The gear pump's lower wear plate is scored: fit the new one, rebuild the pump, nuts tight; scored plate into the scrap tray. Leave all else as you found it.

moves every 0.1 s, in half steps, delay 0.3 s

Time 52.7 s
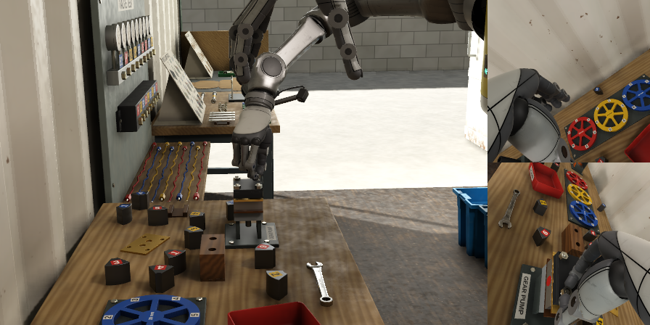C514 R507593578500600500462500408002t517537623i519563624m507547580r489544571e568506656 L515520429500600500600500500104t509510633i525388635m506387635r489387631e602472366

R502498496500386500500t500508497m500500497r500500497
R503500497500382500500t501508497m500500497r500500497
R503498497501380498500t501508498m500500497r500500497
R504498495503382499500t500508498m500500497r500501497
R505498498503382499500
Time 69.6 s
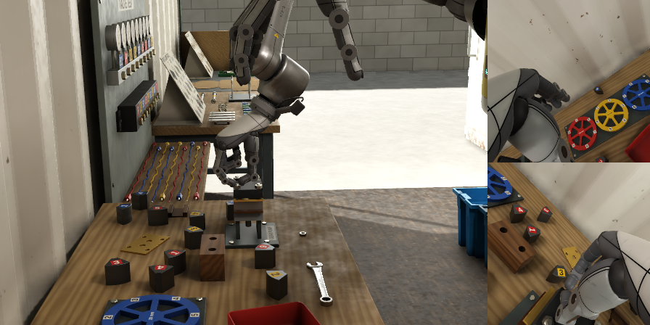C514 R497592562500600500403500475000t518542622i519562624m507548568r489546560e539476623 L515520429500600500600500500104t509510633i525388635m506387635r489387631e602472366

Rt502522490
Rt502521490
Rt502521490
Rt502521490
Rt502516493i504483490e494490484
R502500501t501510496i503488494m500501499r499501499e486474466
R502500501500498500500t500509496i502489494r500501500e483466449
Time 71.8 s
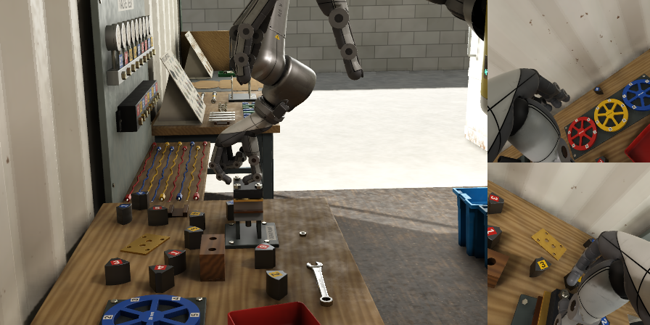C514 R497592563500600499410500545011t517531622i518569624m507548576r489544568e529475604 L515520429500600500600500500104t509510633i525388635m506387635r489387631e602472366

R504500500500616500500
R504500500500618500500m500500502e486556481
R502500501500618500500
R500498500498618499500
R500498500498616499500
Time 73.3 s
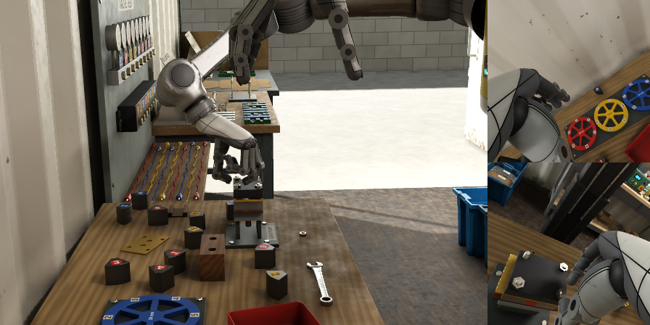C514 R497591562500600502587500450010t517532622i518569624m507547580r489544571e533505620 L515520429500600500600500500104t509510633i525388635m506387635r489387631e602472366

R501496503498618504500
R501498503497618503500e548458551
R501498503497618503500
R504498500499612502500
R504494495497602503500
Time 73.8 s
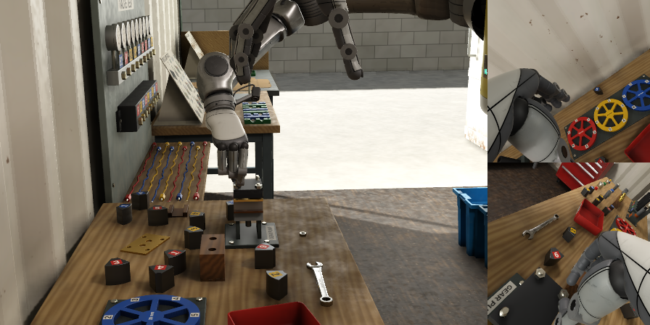C514 R496592562501600502499502400010t517532622i518569624m507547580r489544571e548498640 L515520429500600500600500500104t509510633i525388635m506387635r489387631e602472366

R502490496498594504500e455388407
R499492502500588504500e467436429
R502500512506586502500e475482457
R504500511504590502500e479518478
R507500509504604502500e477556492
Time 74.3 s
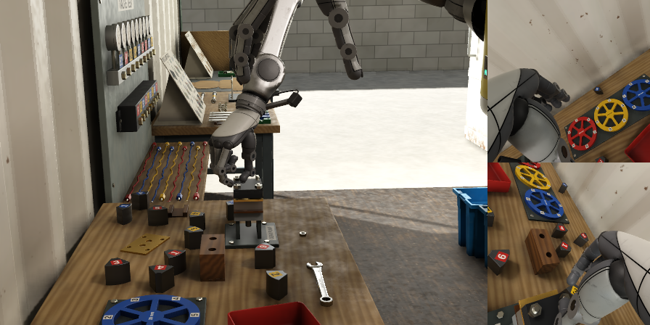C514 R496591561502600498418500442010t517532622i518569624m507547580r489543571e541473626 L515520429500600500600500500104t509510633i525388635m506387635r489387631e602472366

R506502507504614502500e474592495
R508506506504616500500e466592479
R508506501504610500500e456564444
R507504499504598500500e459538434
R505502498504572500500
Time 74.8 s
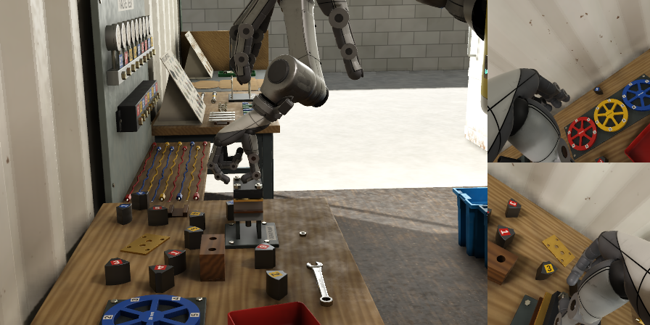C514 R496591562500600498402500519010t517532622i518569624m507547580r489544571e537483624 L515520429500600500600500500104t509510633i525388635m506387635r489387631e602472366

R506500502504536500500
hold
R503498503
hold
R502498501500498500500t501503500i501496499
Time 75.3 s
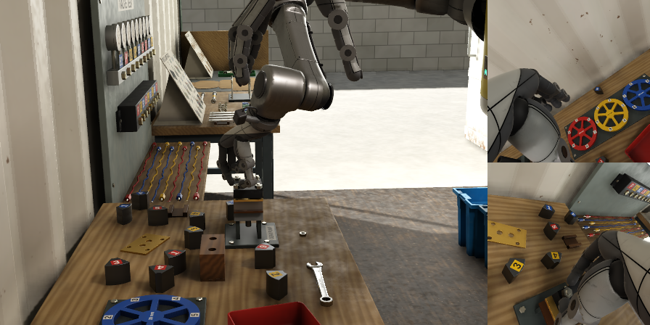C514 R497593562500600500441500580010t517532622i518569624m507547580r489543571e530493614 L515520428500600500600500500104t509510633i525388635m506387635r489387631e602472366

R501498503500496500500t501505500i501494499
R500500504499494502500
R503500503499492502500t501505500i500495500
R503500503500490500500t501505500i500496500
R503500503500488500500t501505500i501496500
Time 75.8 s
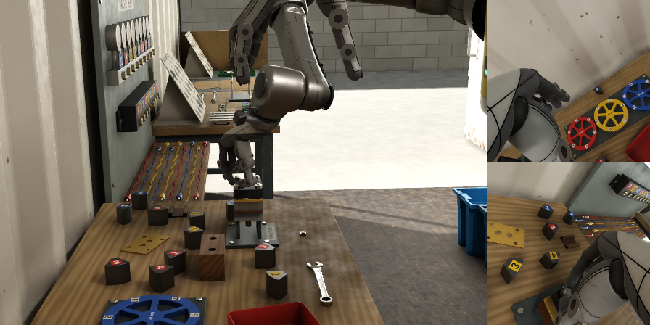C514 R497593562500600500439500580006t517535622i519566624m507547580r489543571e530493614 L515520429500600500600500500104t509510633i525388635m506387635r489387631e602472366

R501500503500476500500t500501500i500499500e506494511
R501502503500450500500t501505498i501496498m500500499
R501504503500422500500i501495498m500500497r500500498e529488554
R500504504498398499500t501507498m500500496r500500497e544482571
R502502505498386499500t501507498r500500497e560496589
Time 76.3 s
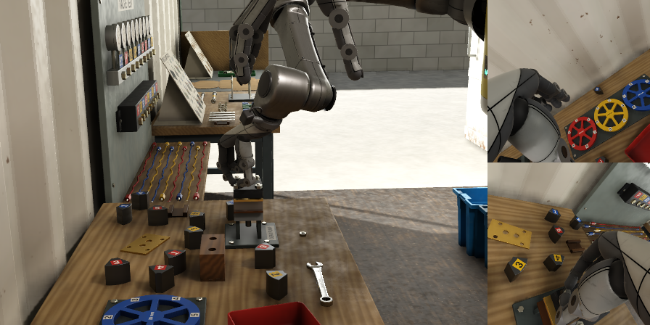C514 R497593563500600500430500572000t518539623i519562624m507547580r489543571e531493616 L515520429500600500600500500104t509510633i525388635m506387635r489387631e602472366

R502502505498384499500t501508497i500496499m500500498r500501497
R500502504497382501500t501509497m500500498
R500502504497382501500
R500504504497382501500
R498504504498384499500
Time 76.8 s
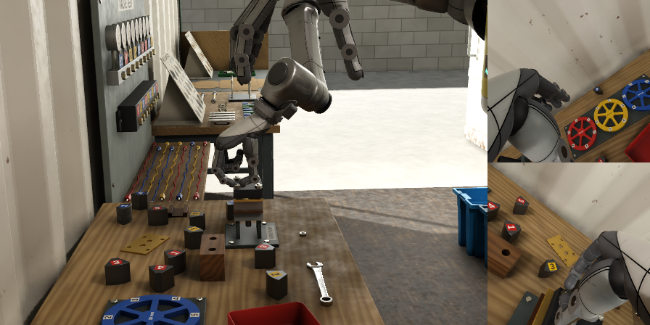C514 R497593562501600501402501481000t517538623i519561623m507547576r489544567e545489636 L515520429500600500600500500104t509510633i525388635m506387635r489387631e602472366

R498502504500384500500m500500499r500500499e473490467
R498502504500382500500
R498502504501382498500
R497502501501384498500e447540440
R498504499501384498500
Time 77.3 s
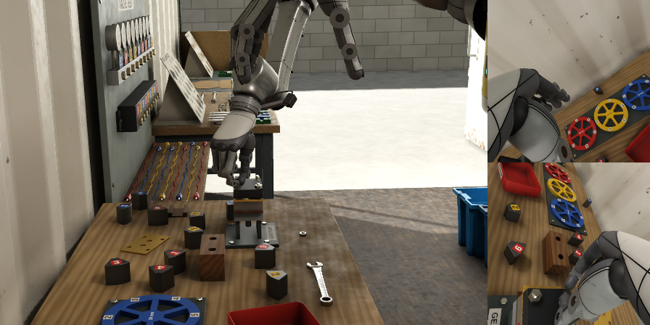C514 R497593562499600500469500405000t517538623i519561623m507547574r489545566e544485634 L515520429500600500600500500104t509510633i525388635m506387635r489387631e602472366

R500504500501384498500
R501504498501382498500t501507497m500500501r500500501
R503504499502382501500e451534407
R503504499502384501500
R502504501503384499500
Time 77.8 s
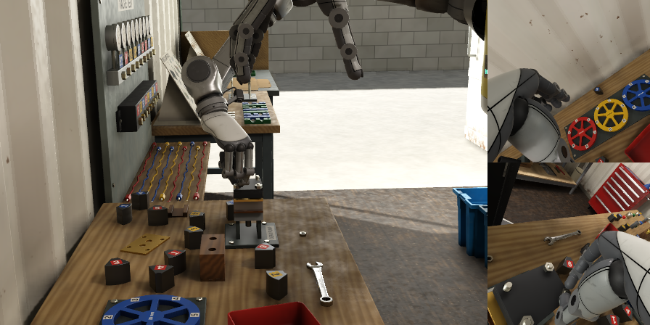C514 R497593562500600499567500426000t518539623i519562624m507547574r489545565e531493616 L515520429500600500600500500104t509510633i525388635m506387635r489387631e602472366

R502504501503382499500
R502504501502382501500
R504504502502382501500
R504504502502382501500
R504504502500382500500e496474463
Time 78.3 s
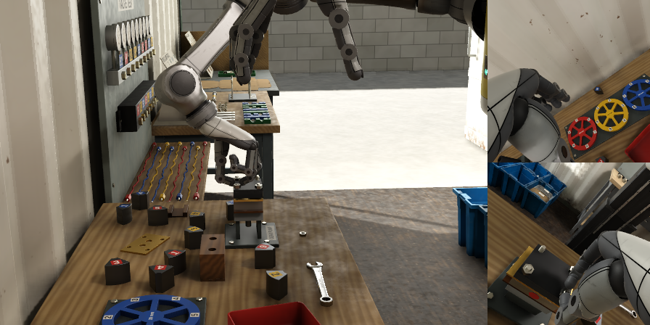C514 R497593562500600500599500512000t518539623i519562623m507547575r489545566e525494600 L515520429500600500600500500104t509510633i525388635m506387635r489387631e602472366

R504504502500384500500
R503504503500384500500
R503504503502382501500
R501504503502382501500i501496499
R501504503501382498500e511468520
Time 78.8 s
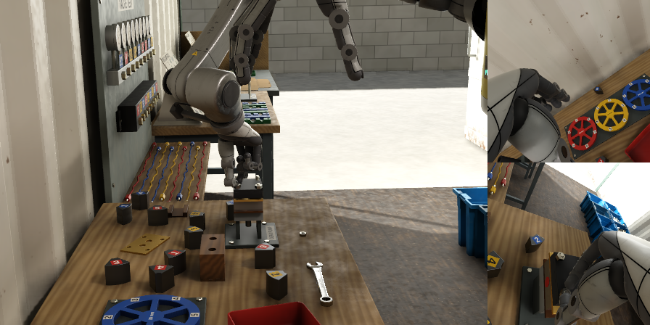C514 R497593563500600499538501592000t518538623i519562623m507547575r489545566e523485589 L515520429500600500600500500104t509510633i525388635m506387635r489387631e602472366

R501504503501382498500
R501504503500382500500e519482558
R501502503500382500500e525490578
R503502503498384499500t502509497m500500499r500500499e535500606
R503500503498390499500e544516621
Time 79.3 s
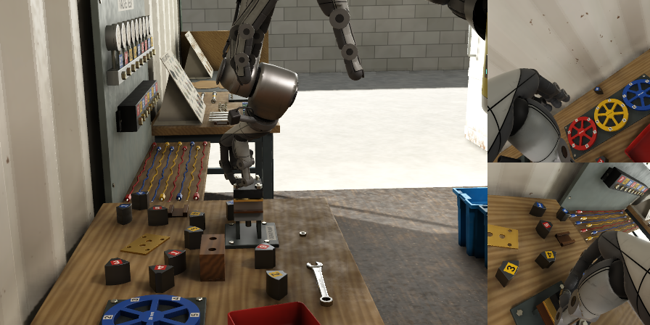C514 R497593563500600500430500571000t518538622i519562623m507547575r489545566e528472595 L515520429500600500600500500104t509510633i525388635m506387635r489387631e601472366

R503500503497402501500t502510497i500494498m500500498r500500498e548528621
R500498504499428502500t502510496i501493497e540528589
R501498503499462502500t502510496i501492496m500500498r500501498
Rt502510496i502491496
hold
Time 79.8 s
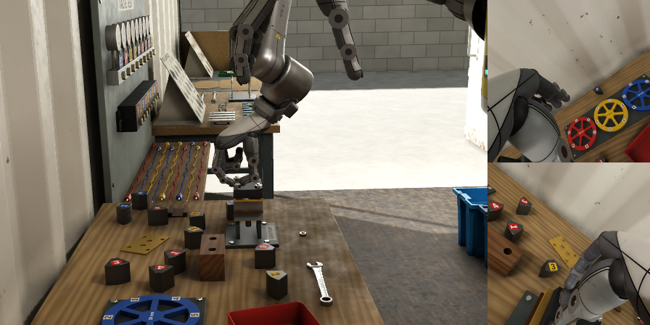C514 R497593563501600500400501490000t518539622i519563624m507547573r489545565e536474618 L515520429500600500600500500104t509510633i525388635m506387635r489387631e602472366

Rt502512495i502489495m500501498r500500499
Re494496489
Rt502513494i502488494m500501498r500501498e488480471
Re483468454
Rt502513495m500500498r500501498e481462442
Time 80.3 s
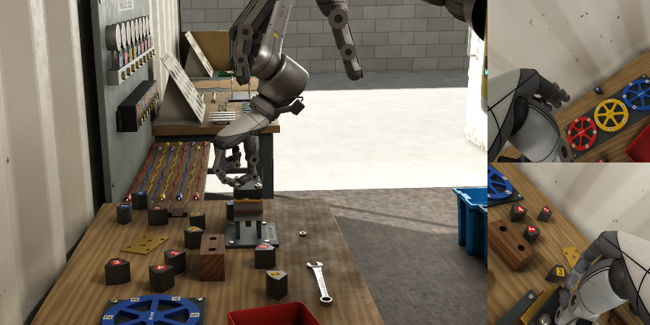C514 R497592563500600500403500474000t518540622i519562624m507548571r489545563e539475623 L515520429500600500600500500104t509510633i525388635m506387635r489387631e602472366

R500500500500498500500t501506498i501494498m500500499r500499500
R500500500500496500500t500500501i499500500m500500501r500499501
R502500501t500499500i500501500
R502500501500502500500i500502500
R502498501500508500500t500499499i500502500
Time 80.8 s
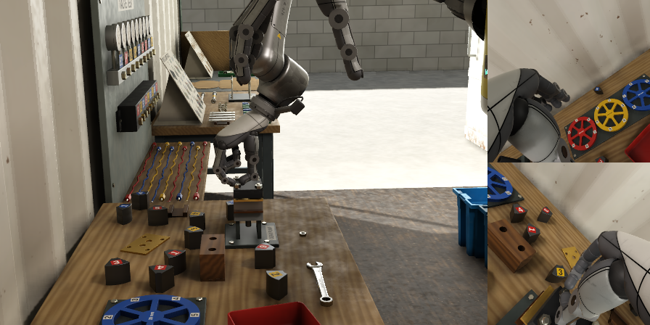C514 R497592563500600500404500473000t518539622i519562624m507548568r489546561e536469615 L515520429500600500600500500104t509510633i525388635m506387635r489387631e602472366

R502494501500512500500t500498500i500502500
R504492500500530500500t499495500i499505500m500500501r500500501
R504492502500558500500t499495500i499505500m500499505r500499505
R504496502500586500500m500500506r500499506e472522458
R502498501500604500500m500500506r500499506
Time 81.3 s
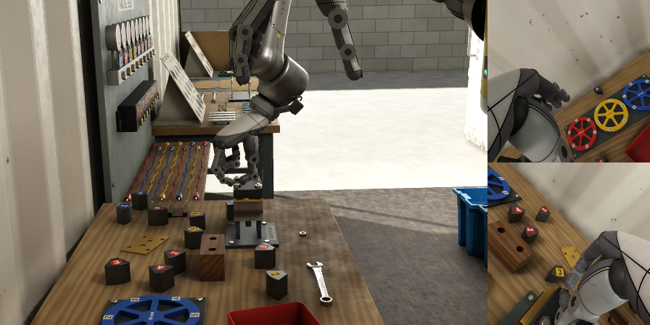C514 R496592563500600500402500480003t518538622i519565624m507549570r489546562e536469614 L515520429500600500600500500104t509510633i525388635m506387635r489387631e602472366

R503500499500614500500m499499505r500499504
R504500500502618501500m499500502r500499503
R504500500503618499500m500500502e470546444
R504500500501618498500m500500502
R503500499500618500500
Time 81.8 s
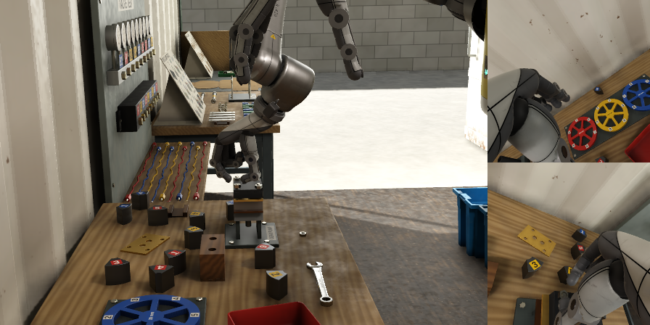C514 R497591563500600499421500561009t517533622i518569624m507547578r489544570e528477602 L515520429500600500600500500104t509510633i525388635m506387635r489387631e602472366

R502500501500616500500
R502500501500616500500
R502500501498618499500e494552499
R501500503498618499500
R499500502500616500500
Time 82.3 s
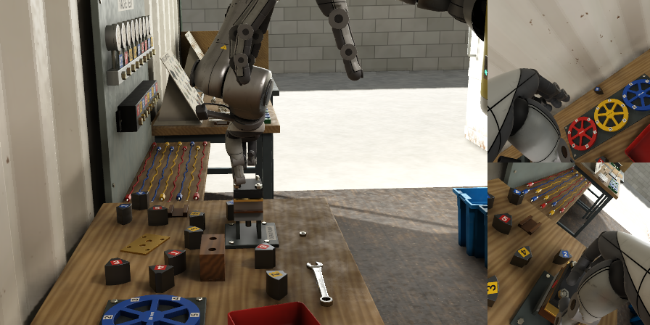C514 R497591562499600500515500599009t517533622i518569624m507547580r489543571e524490596 L515520429500600500600500500104t509510633i525388635m506387635r489387631e602472366

R501500503500616500500
R500500504497618501500
R500500504497618501500
R499500506497618501500e528526573
R500500504497616501500
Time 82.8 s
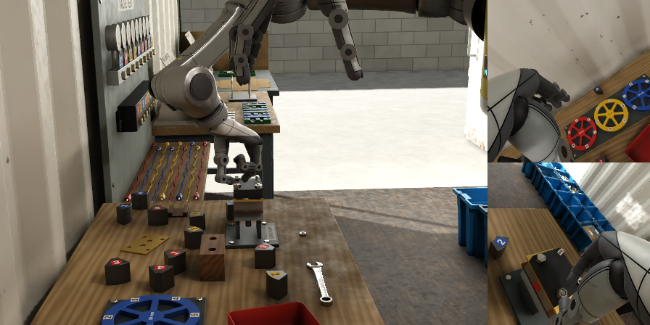C514 R497591562500600501594499535009t517533622i518569624m507547580r489543571e525502604 L515520429500600500600500500104t509510633i525388635m506387635r489387631e602472366

R500500504499618502500
R500500504499618502500
R502498505497618501500
R502498505497618503500e562482588
R502500505498618504500
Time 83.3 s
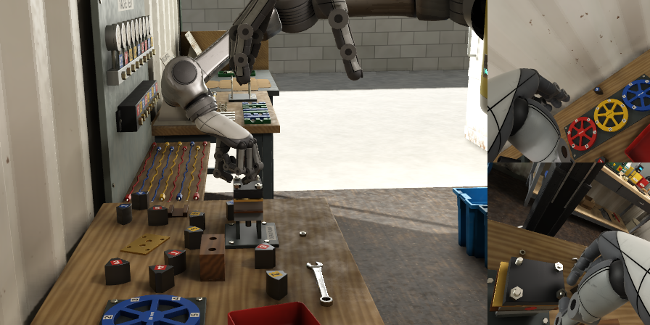C514 R496591562501600502576501435009t517533622i518569624m507547580r489543571e536505625 L515520429500600500600500500104t509510633i525388635m506387635r489387631e602472366

R502498505498618504500
R503498503498618504500
R503498499498610504500
R504496495497600503500
R502492494497590503500e453384406
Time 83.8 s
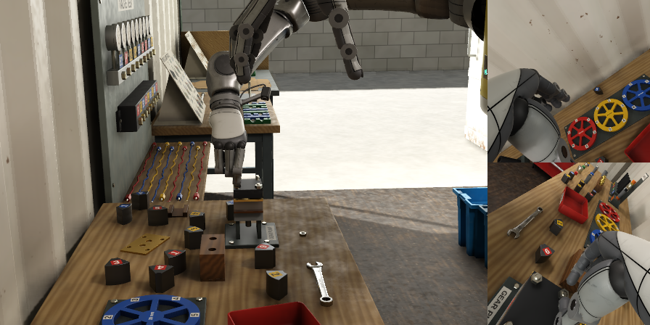C514 R497592563501600501479502402009t517533622i518569624m507547580r489543571e549495641 L515520429500600500600500500104t509510633i525388635m506387635r489387631e602472366

R499492502500582504500e466430427
R502500512506578502500e478474456
R505500513504574502500e482502475
R505500509504584502500e481532488
R504500506504602502500e477568497
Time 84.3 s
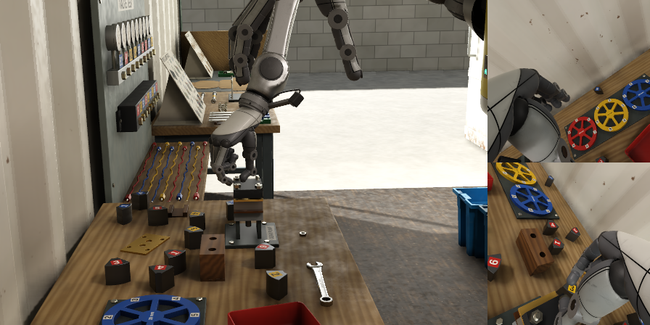C514 R496591561501600498413500451009t517533622i518569624m507547580r489543571e541473625 L515520428500600500600500500104t509510633i525388635m506387635r489387631e602472366

R507504505504614500500e472598494
R509504504504616500500e461588464
R510506502504606500500e456554440
R507504499504592502500e460532431
R504502500504560502500
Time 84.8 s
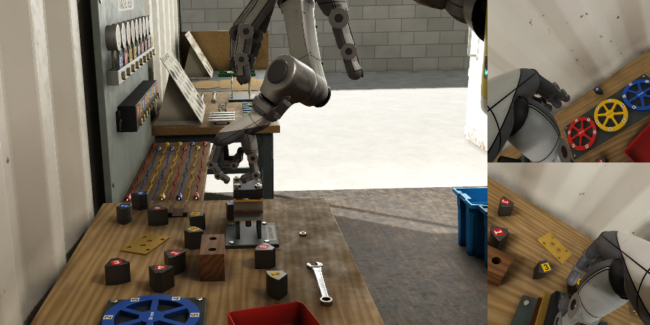C514 R496592563501600498407501536009t517533622i518569624m507547580r489543571e535489622 L515520429500600500600500500104t509510633i525388635m506387635r489387631e602472366

R504500502504526500500
hold
hold
hold
hold
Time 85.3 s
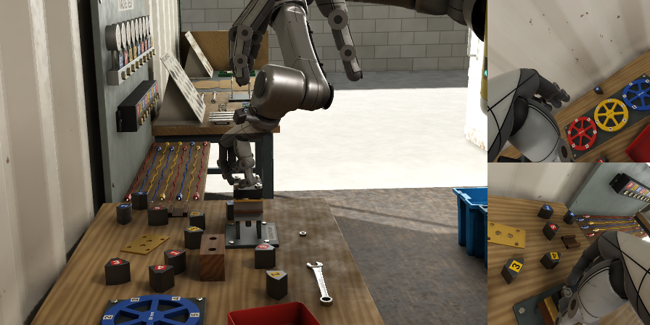C514 R497593562500600499441500580009t517533622i518569624m507547580r489543571e530493614 L515520428500600500600500500104t509510633i525388635m506387635r489387631e602472366

R502498501500488500500
R503498503499476502500
R502498505499470502500
R502498505500472500500
R504498502500482500500
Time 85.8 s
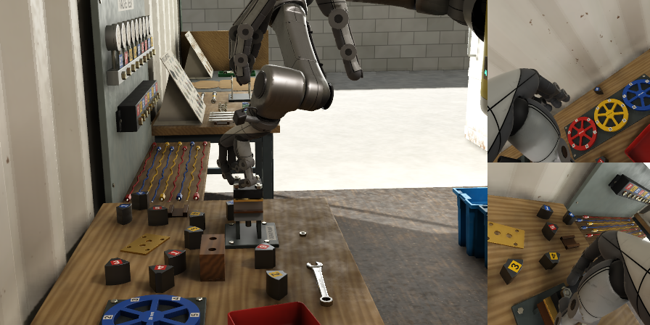C514 R497593562500600500438500579009t517533622i518569624m507547580r489543571e530493614 L515520429500600500600500500104t509510633i525388635m506387635r489387631e602472366

hold
R501500503
hold
hold
hold
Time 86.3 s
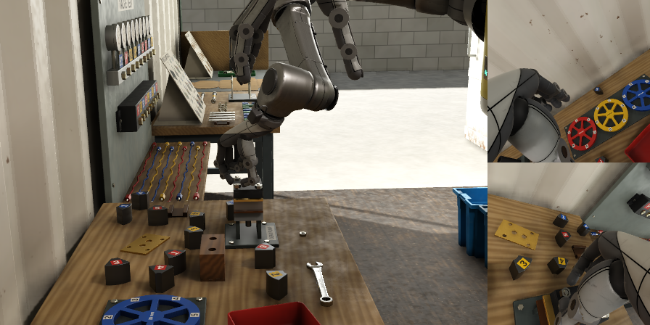C514 R497592563500600500424500566009t517533622i518569624m507547580r489543571e532492618 L515520429500600500600500500104t509510633i525388635m506387635r489387631e602472366

hold
R503498503
Re498494495
hold
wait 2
R503500503498496499500t501503500i501496499
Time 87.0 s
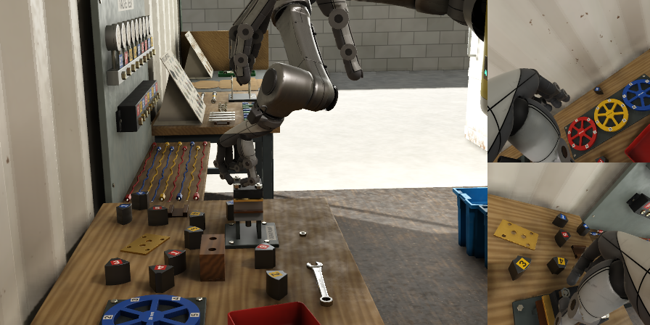C514 R497593563500600500425500566009t517533622i518569624m507547580r489543571e532492618 L515520429500600500600500500104t509510633i525388635m506387635r489387631e602472366

R503500503498494499500t501505500i501494499
R502500501500494500500
R502498501500492500500t501505500i500495500
R502500501500490500500t501505500i500496500
R503500503499482502500t501505500i500496500
